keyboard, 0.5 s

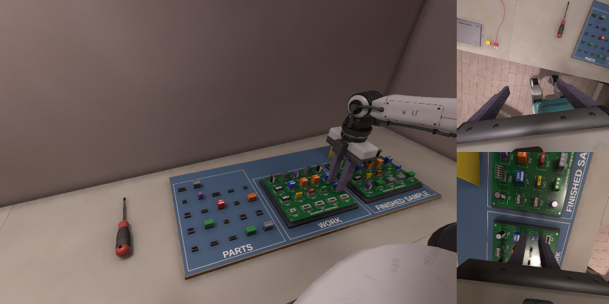R 334 469 514, 0 100 0, 31 0 -95, 30. L -285 131 31, 0 100 0, 74 0 67, 128. Base. Head -42 34. Camera 526, 0 57 82, 100 0 0

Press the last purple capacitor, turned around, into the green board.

R> a6 r20 s1
